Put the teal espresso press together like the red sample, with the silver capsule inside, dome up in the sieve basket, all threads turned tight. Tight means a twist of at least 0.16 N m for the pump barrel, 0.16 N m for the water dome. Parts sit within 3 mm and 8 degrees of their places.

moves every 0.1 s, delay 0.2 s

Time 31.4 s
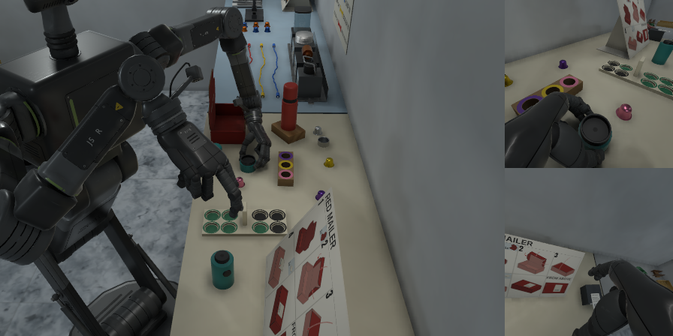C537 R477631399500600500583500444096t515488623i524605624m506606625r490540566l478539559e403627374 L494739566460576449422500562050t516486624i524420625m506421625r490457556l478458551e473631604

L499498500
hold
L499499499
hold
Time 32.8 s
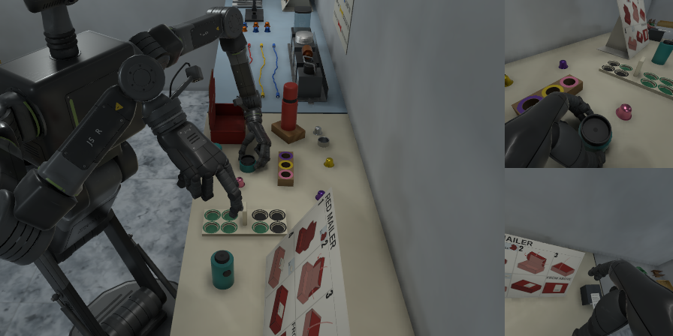C537 R477631399500600500583500444096t515488623i524605624m506606625r490540566l478539559e403627374 L494738566460576449422500562057t515489625i525417626m506418625r490457556l478458551e473631604

L522472506504498497500t500501500i499500500m500499500r500501505l500501504
L533472500509496495500t500498500i500503500m500502500r500501503l500501503
L542475493512493493500t500498500i500503500r500500502l500499504
L546480489514492492500t500498500r500500502
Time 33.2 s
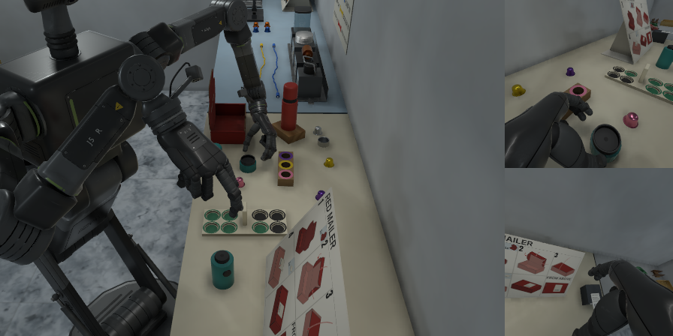C537 R477631399500600500583500444096t515488623i524605624m506606625r490540566l478539559e403627374 L503728569464581453420499560063t515493624i524414626m506415625r490459561l478460555e478619599

L546482487515492491500r500500502
L546482487515492490500r500500502l500500501
L546484490515492490500r500500502
L544486494515491491500r500500502
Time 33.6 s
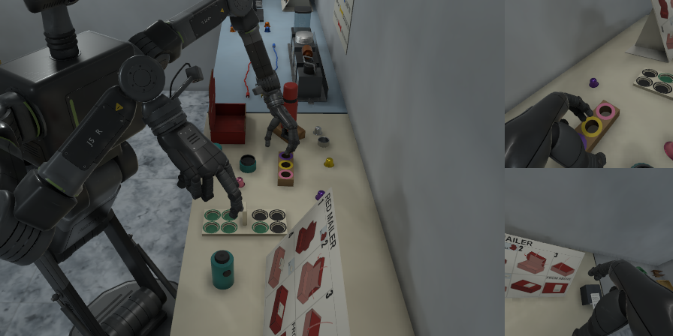C537 R477631398500600500583500444096t515488623i524605624m506606625r490540566l478539559e403627374 L523721565480592468413498550060t515491624i524416626m506416625r490459563l478459558e480608595

L537490501513489493500r500500502l501501501
L529494508510487495500
L522499513507484497500
L519500516505482499500l500501501
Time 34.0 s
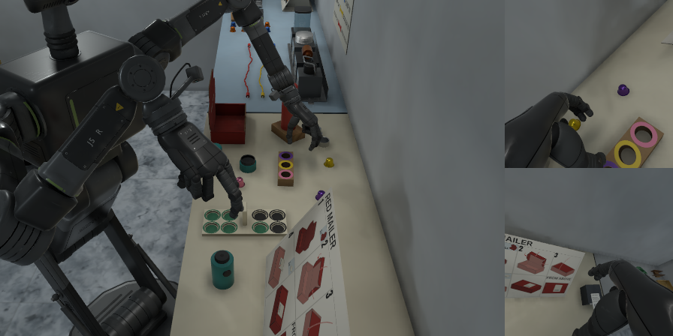C537 R477631398500600500583500444096t515488623i524605624m506606625r490540566l478539559e403627374 L540718565492598483407499536060t515491624i524416626m506416625r490460565l479460559e479607595

L515503519504481500500
L514503521503481500500
L513505522503481500500
L513505524504481500500
